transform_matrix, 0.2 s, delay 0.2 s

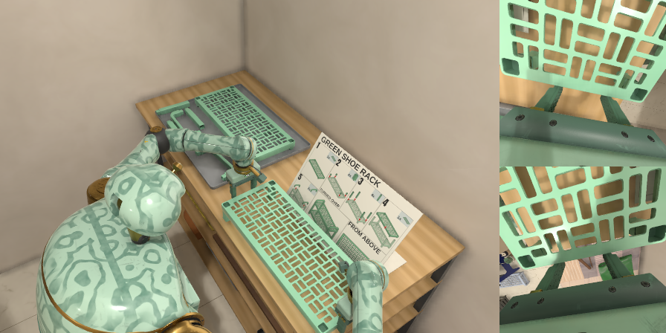R 539 -293 840, 0 -2 -100, 100 -1 0, 70. L 543 259 842, 1 2 -100, -100 0 -1, 70. Base. Camera 68 -534 1825, 39 62 -68, 84 -54 -1
right matrix: 0.005 1.000 0.001 0.539 1.000 -0.005 -0.019 -0.293 -0.019 0.001 -1.000 0.840; gripper: 0.070
left matrix: -0.003 -1.000 0.006 0.543 -1.000 0.003 0.021 0.259 -0.021 -0.006 -1.000 0.842; gripper: 0.070
base: 0.000 0.000 0.000

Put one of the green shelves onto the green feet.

right matrix: -0.002 1.000 0.002 0.538 1.000 0.002 0.004 -0.297 0.004 0.002 -1.000 0.844
left matrix: 0.007 -1.000 0.003 0.542 -1.000 -0.007 -0.004 0.264 0.004 -0.003 -1.000 0.847
